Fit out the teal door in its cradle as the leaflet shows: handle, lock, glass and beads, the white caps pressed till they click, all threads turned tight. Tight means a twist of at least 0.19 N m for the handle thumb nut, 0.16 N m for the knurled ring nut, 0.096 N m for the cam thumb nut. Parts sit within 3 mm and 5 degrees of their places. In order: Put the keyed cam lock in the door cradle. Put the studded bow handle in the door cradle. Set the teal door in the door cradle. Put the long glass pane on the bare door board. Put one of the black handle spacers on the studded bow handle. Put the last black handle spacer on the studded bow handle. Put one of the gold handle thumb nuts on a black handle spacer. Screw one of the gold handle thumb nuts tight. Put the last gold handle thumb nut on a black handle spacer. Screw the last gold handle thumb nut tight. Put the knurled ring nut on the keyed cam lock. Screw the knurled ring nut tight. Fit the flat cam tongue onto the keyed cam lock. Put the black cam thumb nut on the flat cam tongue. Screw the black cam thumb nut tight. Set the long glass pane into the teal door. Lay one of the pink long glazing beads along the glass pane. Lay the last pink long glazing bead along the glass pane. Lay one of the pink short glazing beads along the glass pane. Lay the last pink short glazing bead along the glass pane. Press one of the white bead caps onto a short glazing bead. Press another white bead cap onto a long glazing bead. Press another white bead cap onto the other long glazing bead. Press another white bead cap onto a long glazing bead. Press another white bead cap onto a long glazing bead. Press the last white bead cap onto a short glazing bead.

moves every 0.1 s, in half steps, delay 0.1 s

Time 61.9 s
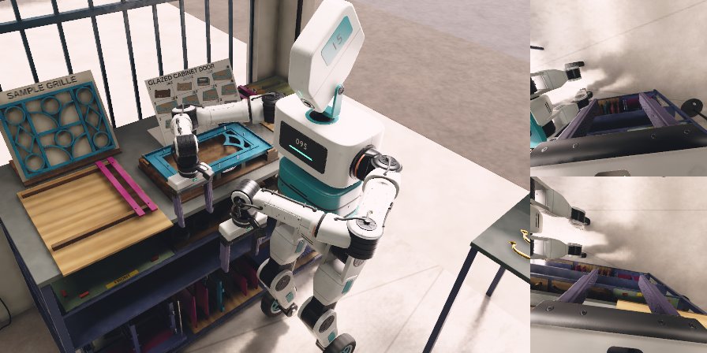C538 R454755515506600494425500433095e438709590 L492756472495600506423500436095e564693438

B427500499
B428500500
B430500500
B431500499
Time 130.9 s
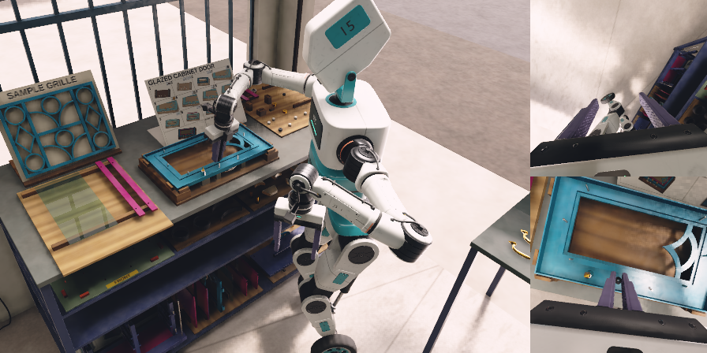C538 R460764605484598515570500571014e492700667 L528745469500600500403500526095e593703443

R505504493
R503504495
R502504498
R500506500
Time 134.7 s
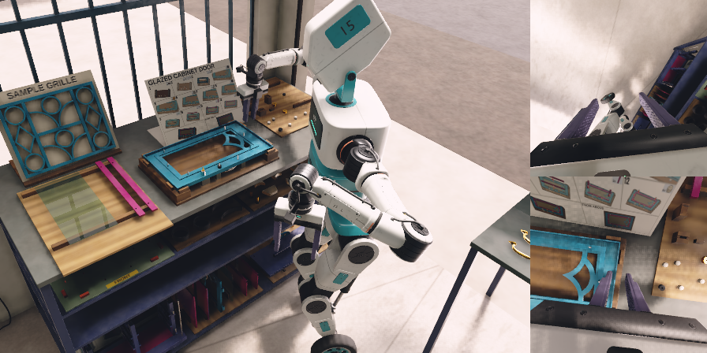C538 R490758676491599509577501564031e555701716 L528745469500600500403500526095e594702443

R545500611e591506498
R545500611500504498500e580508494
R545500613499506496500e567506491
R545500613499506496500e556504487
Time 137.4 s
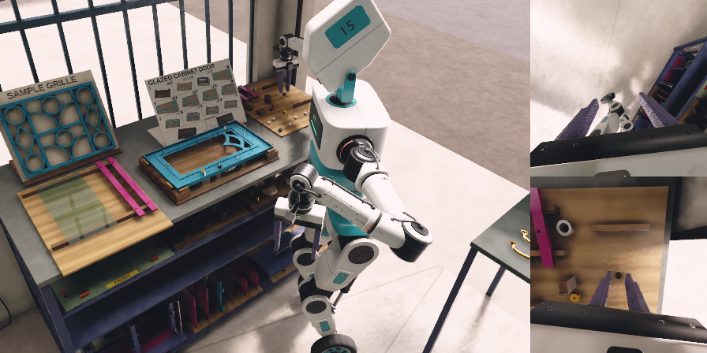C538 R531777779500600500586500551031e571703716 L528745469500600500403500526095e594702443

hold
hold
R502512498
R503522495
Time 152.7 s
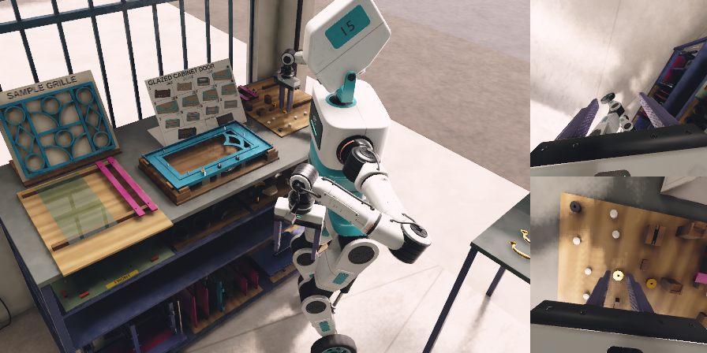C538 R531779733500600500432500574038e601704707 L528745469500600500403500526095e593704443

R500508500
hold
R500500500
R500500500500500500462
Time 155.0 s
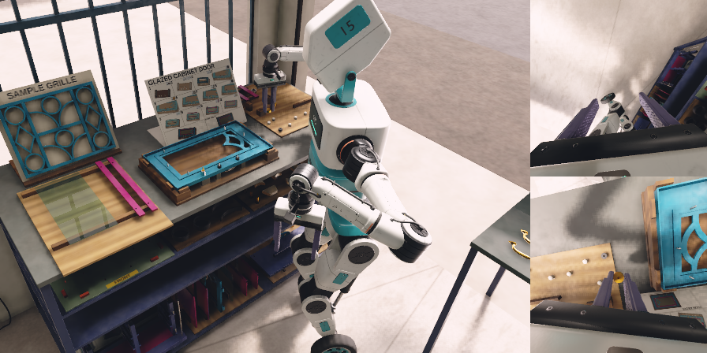C538 R508758689500600501410501457024e580701715 L528745469500600500403500526095e593703443

R439500388498424500500
R439500388498426500500
R441500387498426500500
R441500387498424500500
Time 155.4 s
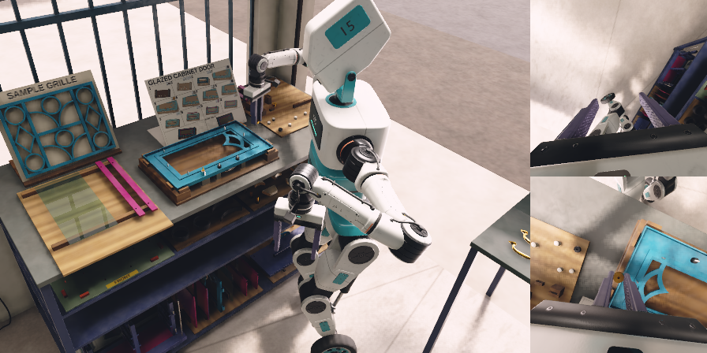C538 R495758664501600501448501415024e552701715 L528745469500600500403500526095e593703443

R441500387498424500500e374494452
R438500386498426500500e380492440
R438500386498426502500e386496429
R441500387498426502500e399498422
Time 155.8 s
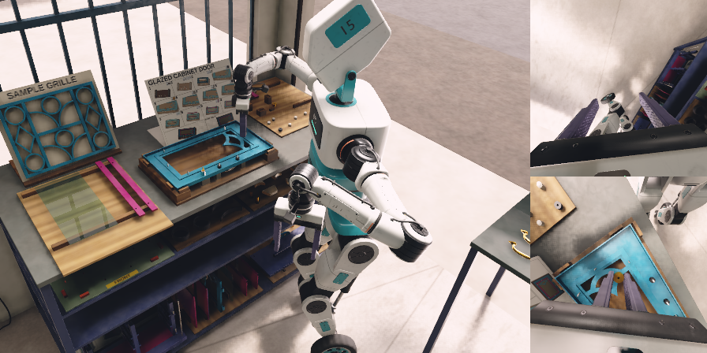C538 R482758639501600501503501400024e523700705 L528745469500600500403500526095e593703443

R439500388498424500500e407498415
R439500390498426500500e418496408
R445506399498432502500
R454512415498442502500
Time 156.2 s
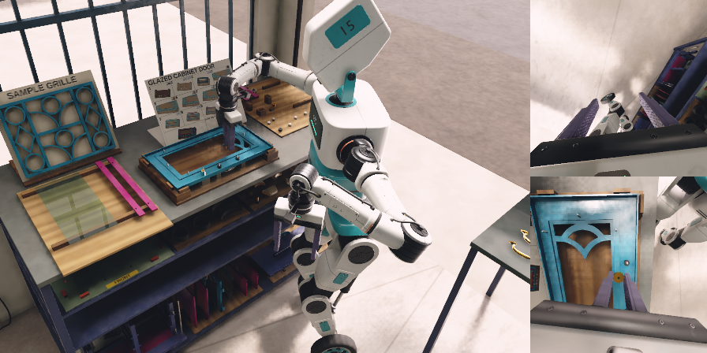C538 R469758615501600501556500417024e502700685 L528745469500600500403500526095e593703443

R471524449498462502500
R486532480498480502500
R493524497
hold
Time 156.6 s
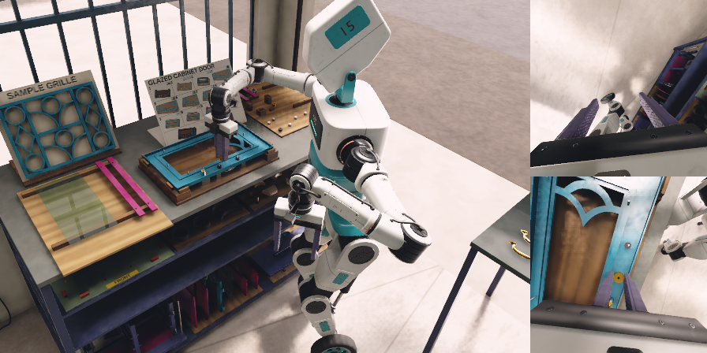C538 R464763605500600501576500435024e495702673 L528745469500600500403500526095e593703443

hold
hold
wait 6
R502498502
hold
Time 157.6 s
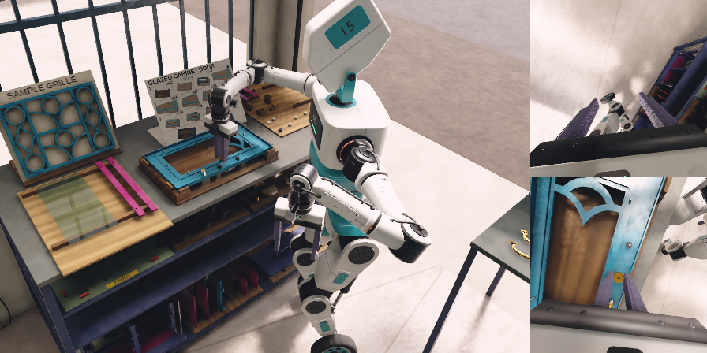C538 R464764605500600500575500434024e495702673 L528745469500600500403500526095e593703443

R500500500
hold
hold
R497500496
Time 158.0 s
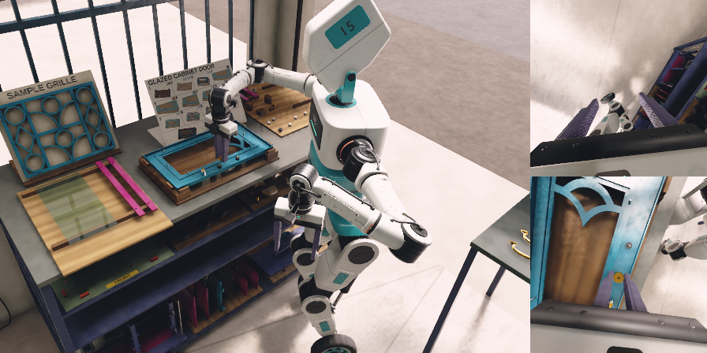C538 R464764606500600500575500434024e495702674 L528745469500600500403500526095e593703443

R495500493
R494502491
R494502491
R494504491
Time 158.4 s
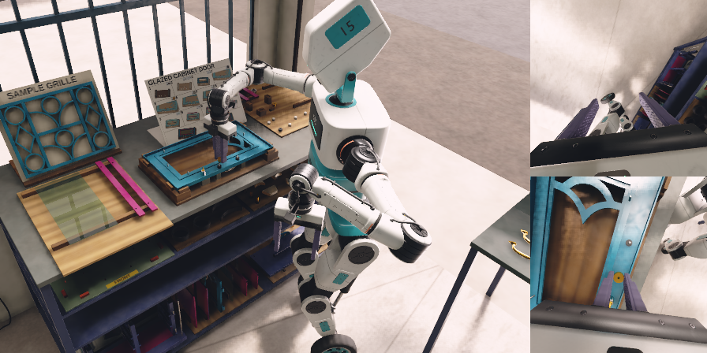C538 R463764604500600500575500434024e494702672 L528745469500600500403500526095e593703443

R494504491
R497504495
R498504498
R500508500
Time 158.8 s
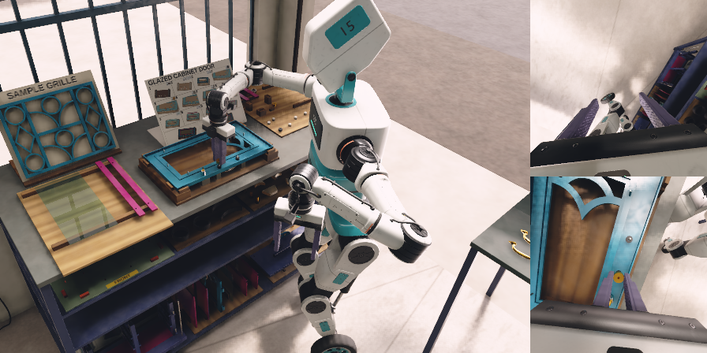C538 R462765603500600500575500434024e494703670 L528745469500600500403500526095e593703443

R500510500
R500510500
R500510500
R500508500
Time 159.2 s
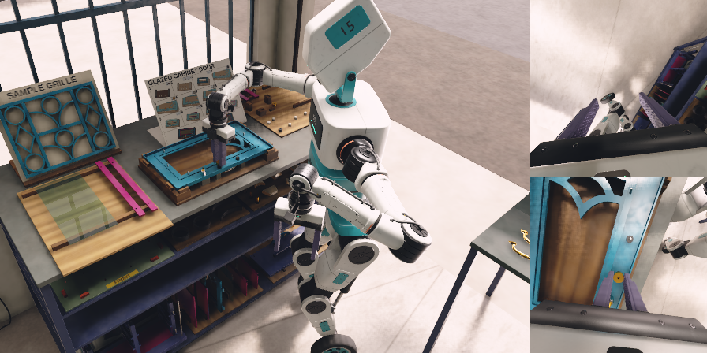C538 R462767603500600500575500434024e494704670 L528745469500600500403500526095e593703443

hold
hold
R500502500500518500500
R500502500500554500500
R500502500500582500500
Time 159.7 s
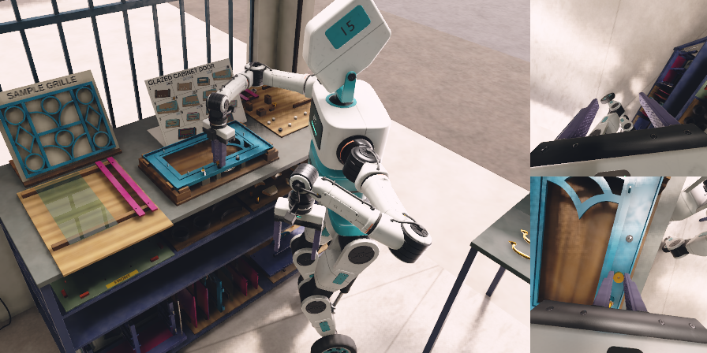C538 R462767602500600500572500430024e494704670 L528745469500600500403500526095e593703443

R500502500500594500500
R500502500500596500500
R500502500500594500500
R500502500500594500500
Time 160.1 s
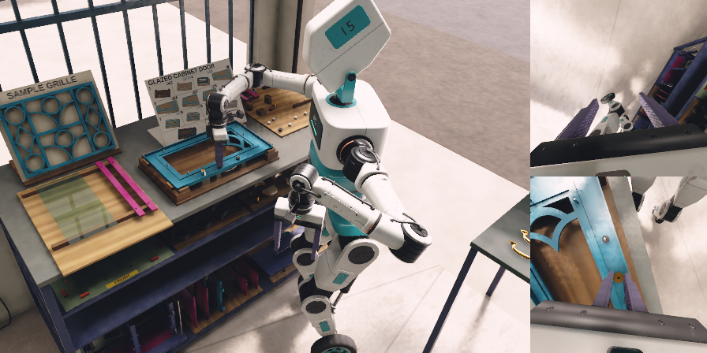C538 R462767602500600500514500401024e494705670 L528745469500600500403500526095e593703443

R500500500500594500500
R500502500500594500500
R500502500500594500500
R500500500502594500500
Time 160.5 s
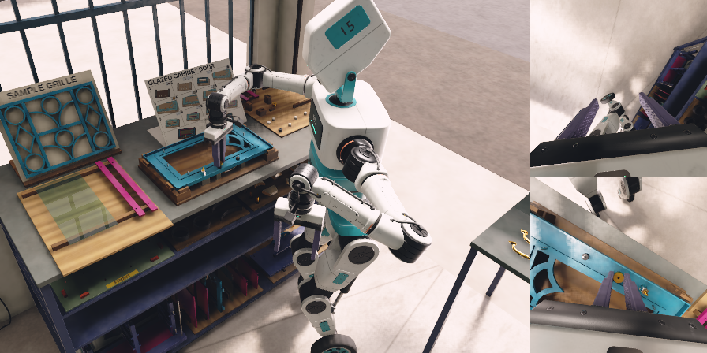C538 R462767603500600500446500416024e494707671 L528745469500600500403500526095e593703443

R500500500502592500500
R500502500500592500500
R500502500500594500500
R500502500500594500500
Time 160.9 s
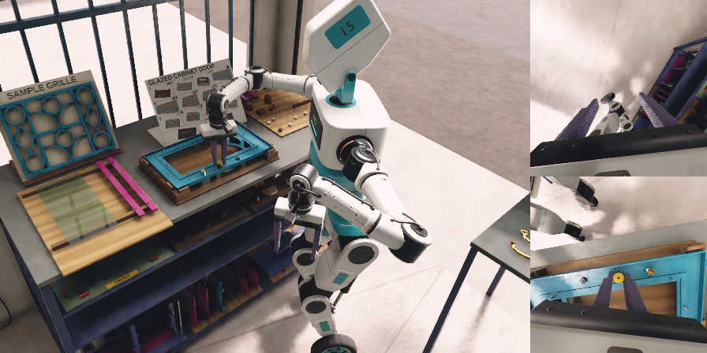C538 R462767603500600500404500471024e494708670 L528745469500600500403500526095e593703443

R500502500500594500500
R500502500500594500500
R500502500500594500500
R500502500500594500500
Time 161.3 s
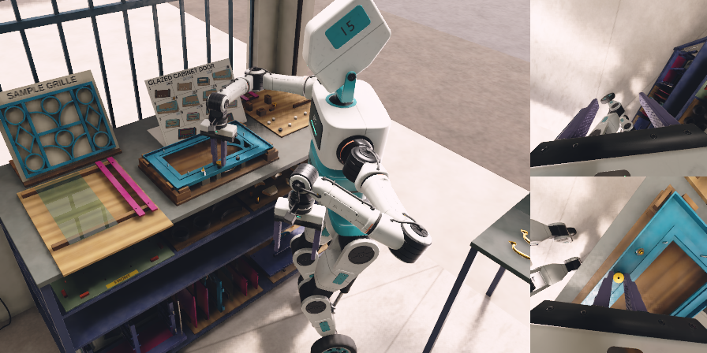C538 R462767603500600500409500540024e494710670 L528745469500600500403500526095e593703443

R500502500500594500500
R500502500500594500500
R500502500500592500500
R500502500500592500500
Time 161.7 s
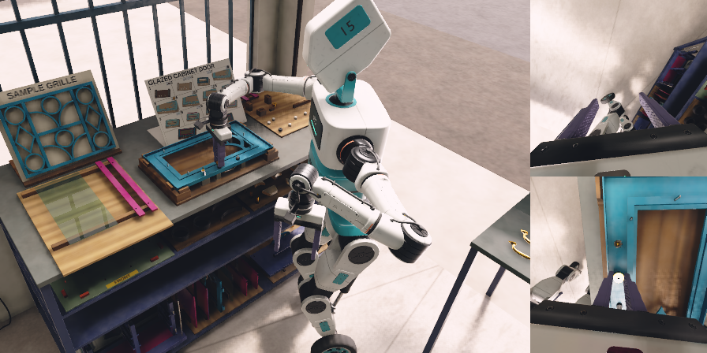C538 R462767603500600500457500590024e494712670 L528745469500600500403500526095e593703443

R500502500500594500500
R500502500500594500500
R500502500500594500500
R500502500500594500500
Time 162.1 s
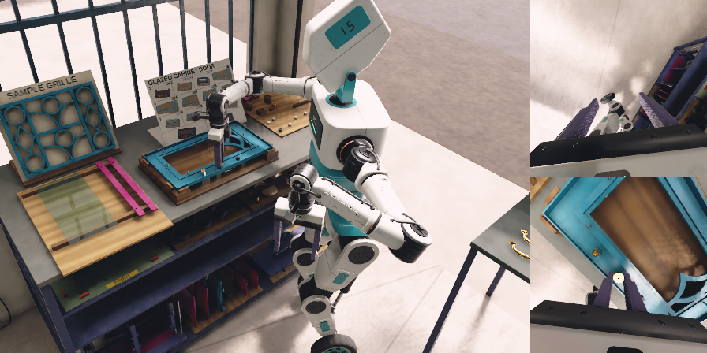C538 R462767603500600500526500597024e494713669 L528745469500600500403500526095e593703443

R500502500500594500500
R500502500500594500500
R500502500500594500500
R500502500500594500500
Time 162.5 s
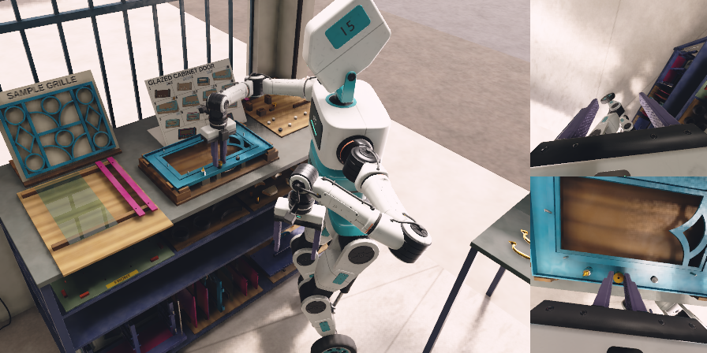C538 R462767603500600500583500556024e494716669 L528745469500600500403500526095e593703443

R500502500500594500500
R500502500500582500500
R500502500500546500500
hold
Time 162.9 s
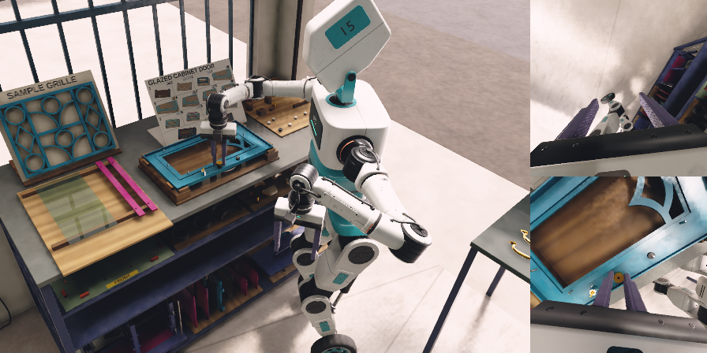C538 R462767603500600500600500492024e494718668 L528745469500600500403500526095e593703443

hold
R500502500500500500510
R500502500500500500508
hold
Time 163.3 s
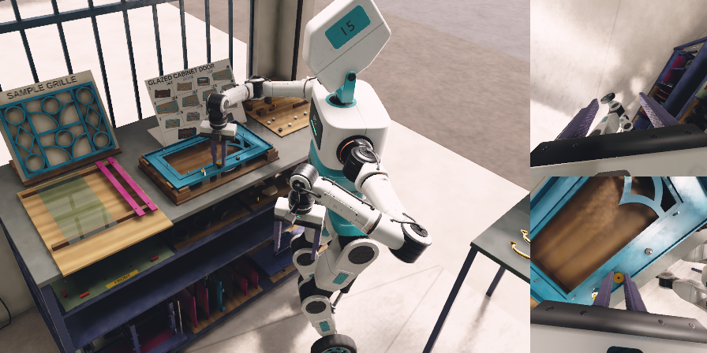C538 R462767603500600500599500486024e494718668 L528745469500600500403500526095e593703443

hold
R500500500500496500500
R500498500500466500500
R500500500500422500500e499486504
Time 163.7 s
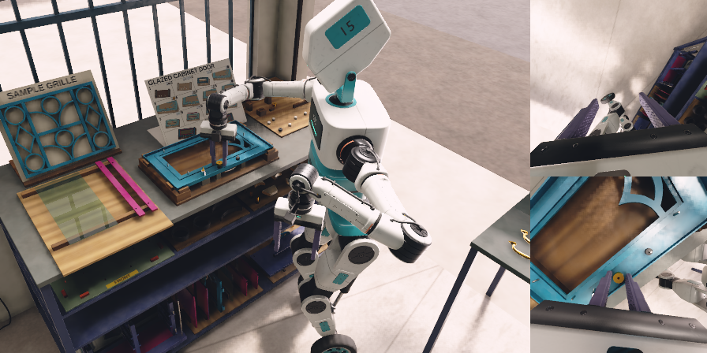C538 R462768603500600500599500487032e494719668 L528745469500600500403500526095e593703443

R500500500500398500500
R500500500500392500500
R500500500500390500500
R500500500500390500500
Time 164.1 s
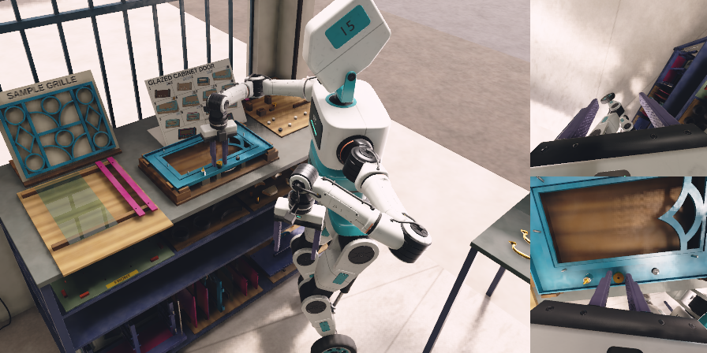C538 R462768603500600500585500552032e494716668 L528745469500600500403500526095e593703443

R500500500500390498500
R500500500500390498500e498486502
R500500500500390500500
R500500500500390500500
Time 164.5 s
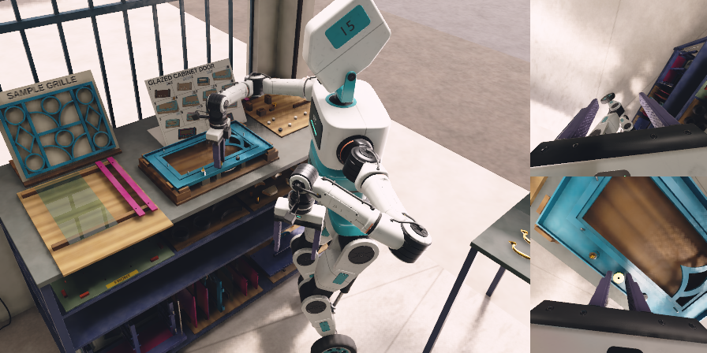C538 R462768602500600500519500598032e494714669 L528745469500600500403500526095e593703443

R500500500500390500500
R500500500500390500500
R500500500500390500500
R500500500500390500500e498486500
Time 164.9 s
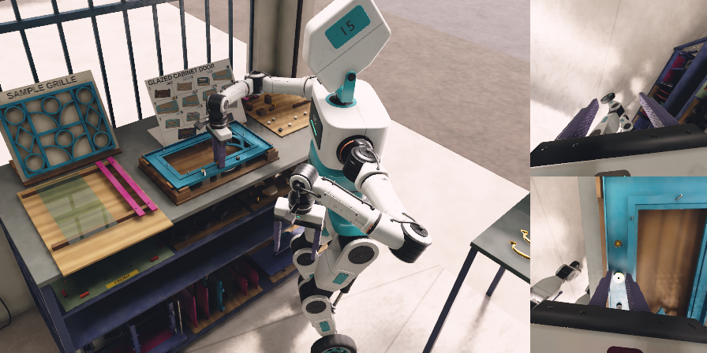C538 R462768603500600500440500580032e494713669 L528745469500600500403500526095e593703443

R500500500500392500500
R500500500500392500500
R500500500500390500500
R500500500500390500500
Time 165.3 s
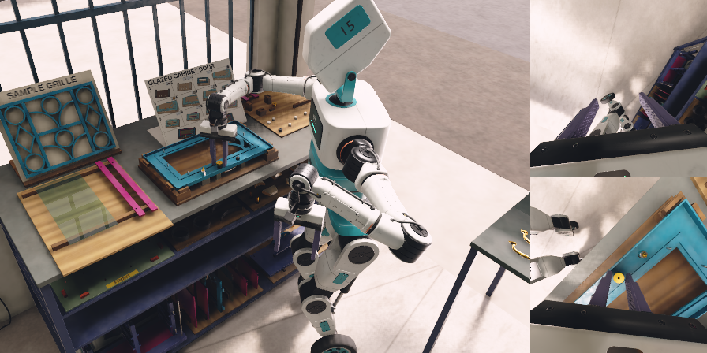C538 R462768603500600500401500511032e494711670 L528745469500600500403500526095e593703443

R500500500500390500500
R500500500500390500500e501492504
R500500500500390500500
R500500500500390500500
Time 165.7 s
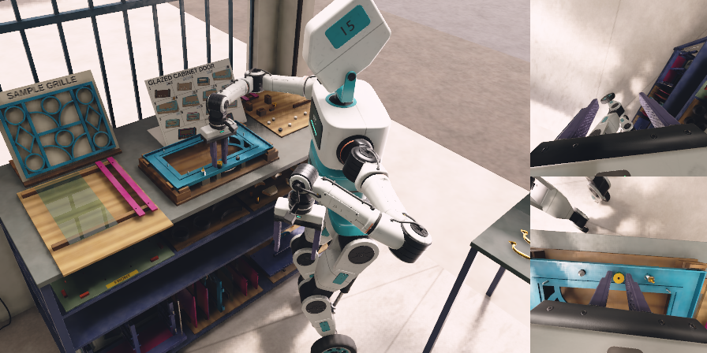C538 R462768603500600500425500433032e494710670 L528745469500600500403500526095e593703443

R500500500500390500500
R500500500500390500500
R498500500500390500500e501490504
R498500500500392498487
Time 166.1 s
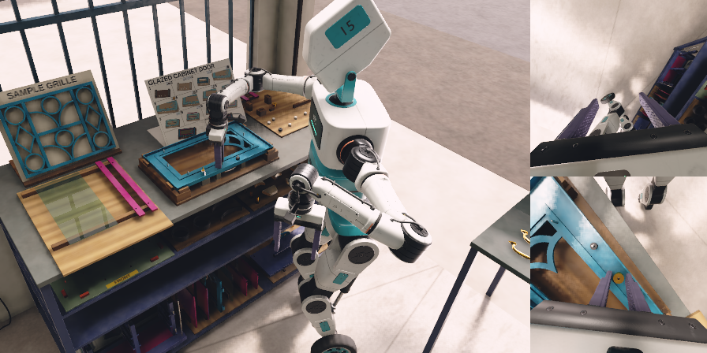C538 R462768603500600500499500400032e494710670 L528745469500600500403500526095e593703443

R500500500500392498500
R502502500500392500500
R500502500498422500500
hold
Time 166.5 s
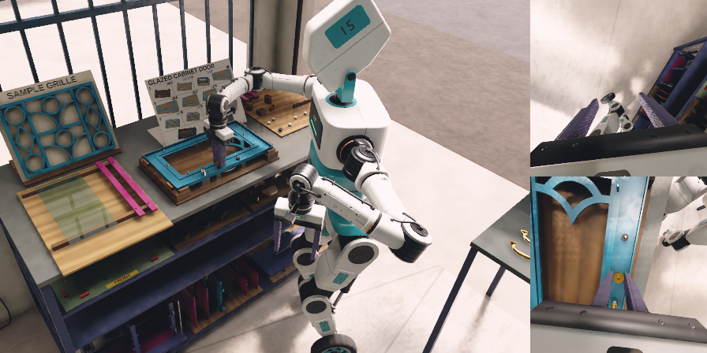C538 R462768603500600500572500431024e494709670 L528745469500600500403500526095e593703443

R500500500500526500500
R500500500500578500493e500496502
R500500500500604500504
R500500500500610500500
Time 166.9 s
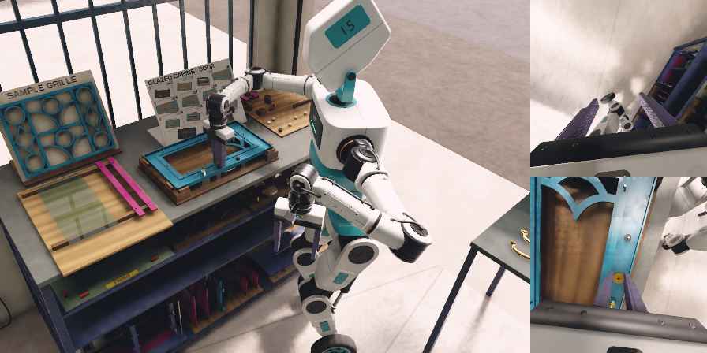C538 R462768603500600500563500422024e494708670 L528745469500600500403500526095e593703443

R500500500500610500500
R500500500500610500500
R500500500500610500500
R500500500500610500500e500500500
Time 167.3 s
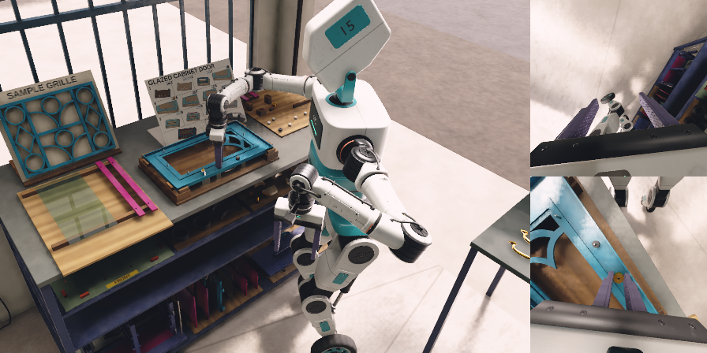C538 R462768603500600500485500401024e494710670 L528745469500600500403500526095e593703443

R500500500500610500500
R500500500500610500500
R500500500500610500500
R500500500500610500500
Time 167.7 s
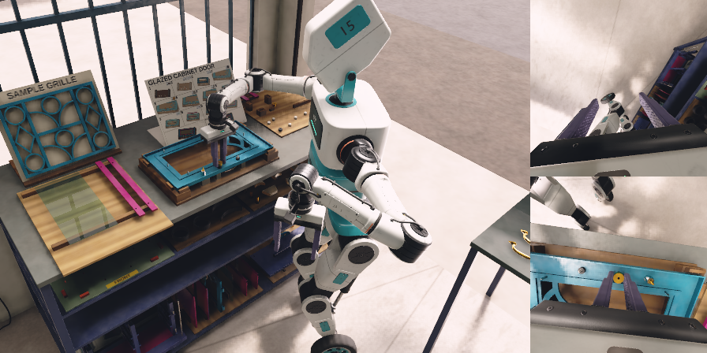C538 R462768603500600500417500445024e494711670 L528745469500600500403500526095e593703443

R500500500502610500500e500500500
R500500500502612500500
R500500500500612500500
R500500500500610500500
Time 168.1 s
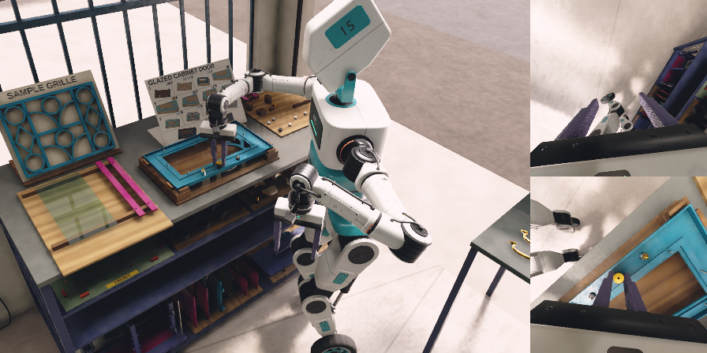C538 R462768603500600500403500525024e494712670 L528745469500600500403500526095e593703443

R500500500500610500500
R500500500500610500500e500502498
R500500500500610500500
R500500500500610500500
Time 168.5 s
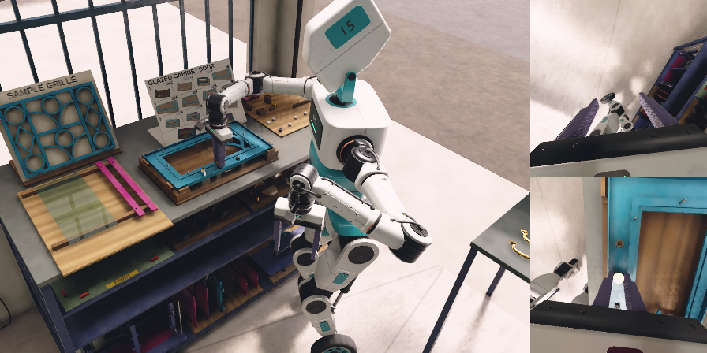C538 R462768603500600500453500588024e494713669 L528745469500600500403500526095e593703443

R500500500500610500500
R500500500500610500500
R500500500500610500500e500504498
R500500500500610500500
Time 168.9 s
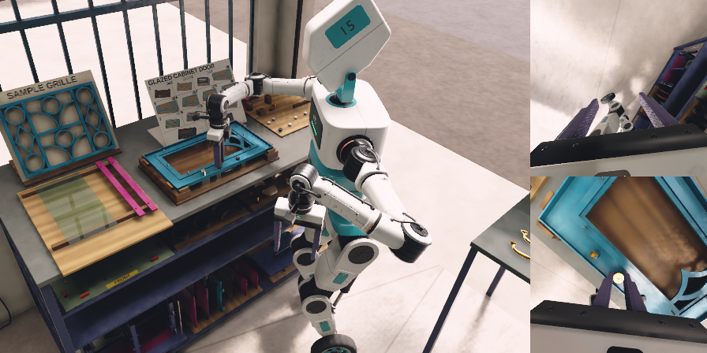C538 R462768603500600500534500594024e494715669 L528745469500600500403500526095e593703443

R500500500500610500500
R500500500500610500510
R500500500500612500508
R500500500500610500500e499504496
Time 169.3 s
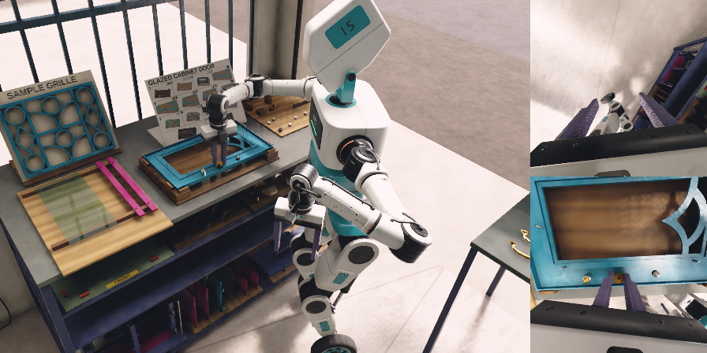C538 R462768603500600500592501539024e495717669 L528745469500600500403500526095e593703443

R500500500500576500500
R500500500500532500500
hold
hold
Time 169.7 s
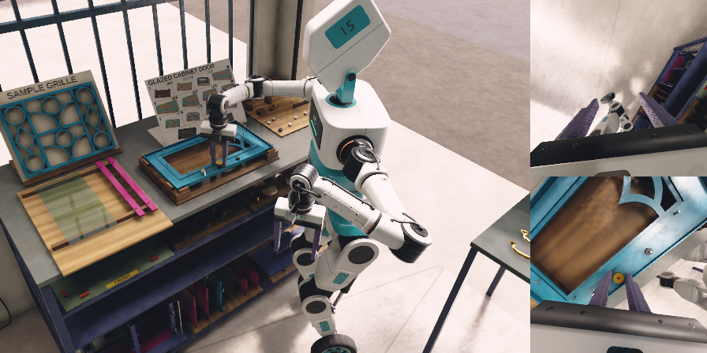C538 R462768603500600500599500484032e495718668 L528745469500600500403500526095e593703443

hold
hold
R500500500500454500500
R500500500500408500500
R500498500500392500500
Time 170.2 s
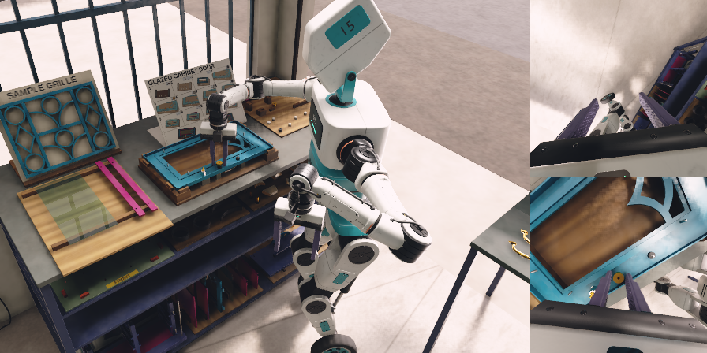C538 R462768603500600500600500507032e495718668 L528745469500600500403500526095e593703443

R500498500500390500500
R500500500500390500500e498486502
R502500500502390498500
R500500500502390500500
